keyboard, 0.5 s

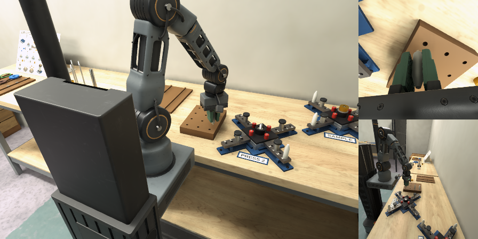R 112 512 803, -1 100 -1, -97 -1 -25, 15. Base. Camera 1465, -3 54 84, 100 5 0

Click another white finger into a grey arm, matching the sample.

> d120 r23 x6
